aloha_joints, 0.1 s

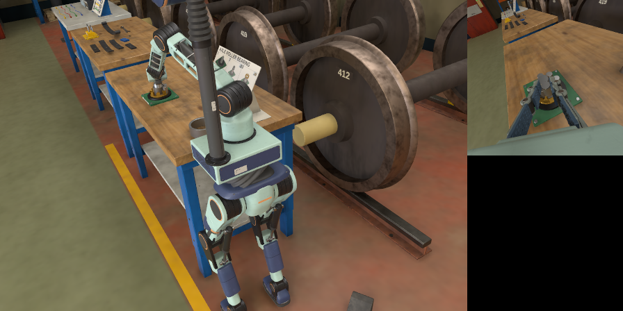R joints -20 55 -17 79 65 -15 142, 846 36 978, 83 -22 -51, -26 -97 0, 23. Torso joints 372. Base. Camera -1102 557 1730, 76 -36 -55, -48 -87 -9
[-0.353, 0.961, -0.302, 1.380, 1.127, -0.256, 2.473, 0.17, 0.372, 0.000, 0.000, 0.000]

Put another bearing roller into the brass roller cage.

[-0.346, 0.960, -0.293, 1.383, 1.111, -0.261, 2.484, 0.00, 0.372, 0.000, 0.000, 0.000]
